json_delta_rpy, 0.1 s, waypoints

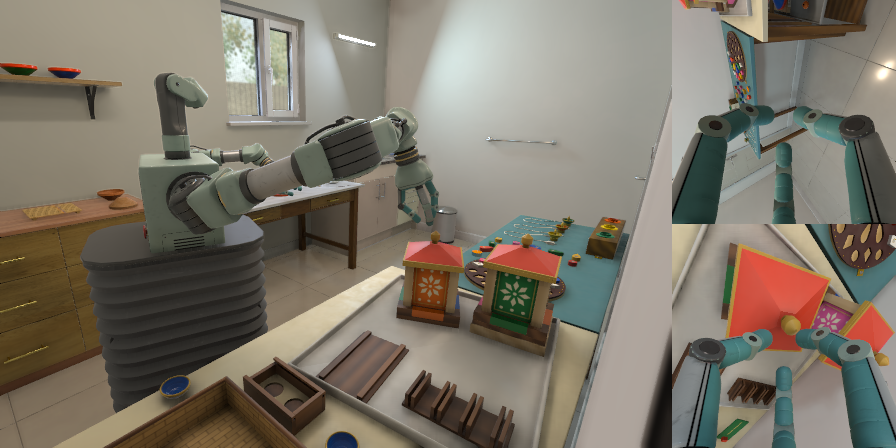R 573 -343 273, 32 -17 -93, 51 -80 32, 35, tips 0 -21 146, 18 11 147, -30 17 147. L 479 359 220, 44 -70 -57, -66 17 -73, 32, tips 0 19 146, 17 -10 146, -29 -17 146. Base. Camera -38 -1010 521, 44 85 -30, 89 -46 1

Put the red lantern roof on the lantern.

{"right": {"position": {"x": -93.6, "y": 20.6, "z": 14.2}, "rotation": {"roll": 0.0, "pitch": 0.1, "yaw": -0.3}, "thumb": {"thumb_x": 0.0, "thumb_y": -0.4, "thumb_z": 0.0}, "index": {"index_x": -0.1, "index_y": -0.2, "index_z": 0.0}, "middle": {"middle_x": -0.7, "middle_y": 0.5, "middle_z": -0.6}}, "left": {"position": {"x": 0.0, "y": -0.7, "z": 0.2}, "rotation": {"roll": 0.6, "pitch": 0.3, "yaw": -0.5}, "thumb": {"thumb_x": 0.0, "thumb_y": -0.6, "thumb_z": -0.1}, "index": {"index_x": 0.1, "index_y": 0.0, "index_z": -0.3}, "middle": {"middle_x": 0.2, "middle_y": -0.6, "middle_z": -0.2}}, "base": {"forward": 0.0, "left": -0.1, "turn_left": 0.0}}
